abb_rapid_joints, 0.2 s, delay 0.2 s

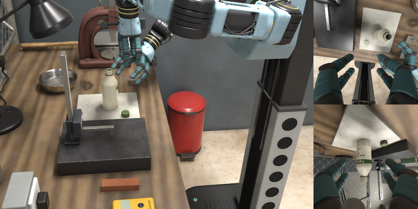R joints 24 51 -56 129 -163 44 127, 461 -53 122, 65 54 -54, -63 77 1, 86, tips 19 -51 131, 19 51 131, -19 51 131, -19 -51 131. L joints 103 25 -96 97 102 -88 168, 452 50 234, 0 1 -100, 13 -99 -1, 54, tips 19 35 131, 19 -35 131, -19 -35 131, -19 35 131. Torso joints 774. Camera 505 1110 724, -11 -84 -53, -99 12 2
T_ROB_R: MoveAbsJ [23.7,51.2,-55.6,129.3,-162.5,44.0,126.7], vmax, fine, tool0;
T_ROB_R: g_MoveTo 85.8;
T_ROB_R: Set_thumb [18.6,-50.9,131.1];
T_ROB_R: Set_index [18.6,51.1,130.8];
T_ROB_R: Set_middle [-18.6,51.1,130.8];
T_ROB_R: Set_ring [-18.6,-51.1,130.8];
T_ROB_L: MoveAbsJ [103.2,25.3,-96.0,97.2,101.6,-88.5,168.2], vmax, fine, tool0;
T_ROB_L: g_MoveTo 53.9;
T_ROB_L: Set_thumb [18.6,35.0,131.4];
T_ROB_L: Set_index [18.6,-35.0,131.3];
T_ROB_L: Set_middle [-18.6,-35.0,131.3];
T_ROB_L: Set_ring [-18.6,35.1,131.3];
Set_torso [774.3];

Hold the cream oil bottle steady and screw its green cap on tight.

T_ROB_R: MoveAbsJ [14.4,48.3,-48.6,125.8,-163.1,37.9,119.0], vmax, fine, tool0;
T_ROB_R: g_MoveTo 86.2;
T_ROB_R: Set_thumb [18.6,-51.0,131.1];
T_ROB_R: Set_index [18.6,51.9,131.2];
T_ROB_R: Set_middle [-18.6,51.9,131.2];
T_ROB_R: Set_ring [-18.6,-51.9,131.2];
T_ROB_L: MoveAbsJ [102.4,25.1,-96.6,97.6,100.9,-87.4,169.3], vmax, fine, tool0;
T_ROB_L: Set_thumb [18.6,35.0,131.5];
T_ROB_L: Set_index [18.6,-35.8,131.5];
T_ROB_L: Set_middle [-18.6,-35.8,131.5];
T_ROB_L: Set_ring [-18.6,35.8,131.5];
Set_torso [775.3];
